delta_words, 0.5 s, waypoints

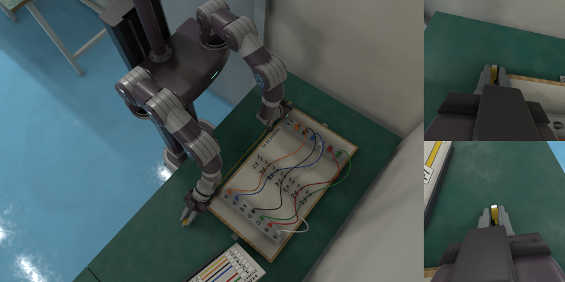R -233 1286 260, -51 63 -58, -75 -1 66, 20. L 217 1286 772, 51 63 59, 75 0 -66, 20. Base. Camera 1305, -9 90 42, 99 10 0

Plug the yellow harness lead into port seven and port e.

R right 3 up 10 away 2 close 20 L left 2 up 9 near 3 tipaway 0 close 20 B500500500
